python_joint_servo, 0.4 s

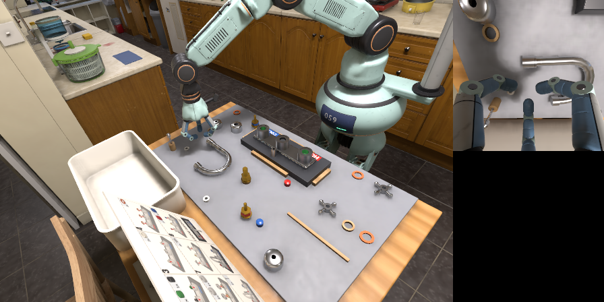R joints 22 50 69 3 57 -84, 578 -238 938, 0 1 -100, 49 87 1, 30, tips 0 -28 134, 18 11 132, -18 10 132. Torso joints 314. Base. Camera 896 406 1472, -41 -63 -66, -77 62 -12
arm.servo_j([0.390, 0.872, 1.210, 0.046, 0.986, -1.470])
arm.gripper.move(0.030)
arm.move_thumb(0.000, -0.028, 0.134)
arm.move_index(0.018, 0.011, 0.132)
arm.move_middle(-0.018, 0.010, 0.132)
torso.move(0.314)
base.move(0.000, 0.000, 0.000)

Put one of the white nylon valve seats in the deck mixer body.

arm.servo_j([0.405, 1.026, 0.962, 0.045, 1.073, -1.481])
arm.gripper.move(0.031)
arm.move_thumb(0.000, -0.024, 0.132)
arm.move_index(0.021, 0.012, 0.133)
arm.move_middle(-0.020, 0.012, 0.133)
